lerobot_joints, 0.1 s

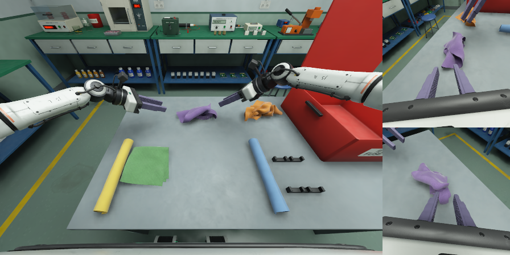R joints 95 39 -110 67 -47 41 -41, 670 -165 909, 38 58 -72, 77 -63 -10, 39. L joints 79 48 -90 78 -53 37 -54, 636 143 910, 40 -71 -57, -87 -50 1, 41. Torso joints 331. Base. Head 0 48. Camera 149 0 1299, 67 0 -74, 0 -100 0
{"right_j1.pos": 94.5, "right_j2.pos": 39.2, "right_j3.pos": -110.3, "right_j4.pos": 66.9, "right_j5.pos": -47.0, "right_j6.pos": 41.1, "right_j7.pos": -41.2, "right_grip.pos": 30, "left_j1.pos": 78.7, "left_j2.pos": 48.2, "left_j3.pos": -90.1, "left_j4.pos": 78.1, "left_j5.pos": -52.8, "left_j6.pos": 37.2, "left_j7.pos": -54.3, "left_grip.pos": 32, "t1.pos": 331.3, "forward.pos": 0.0, "left.pos": 0.0, "turn_left.pos": 0.0, "pan.pos": -0.1, "tilt.pos": 48.1}

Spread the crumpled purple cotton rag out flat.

{"right_j1.pos": 101.9, "right_j2.pos": 35.4, "right_j3.pos": -120.9, "right_j4.pos": 71.4, "right_j5.pos": -51.3, "right_j6.pos": 35.3, "right_j7.pos": -23.0, "right_grip.pos": 33, "left_j1.pos": 78.5, "left_j2.pos": 48.1, "left_j3.pos": -90.1, "left_j4.pos": 78.0, "left_j5.pos": -52.8, "left_j6.pos": 37.2, "left_j7.pos": -54.4, "left_grip.pos": 32, "t1.pos": 332.6, "forward.pos": -0.1, "left.pos": 0.0, "turn_left.pos": 0.0, "pan.pos": -0.1, "tilt.pos": 48.1}
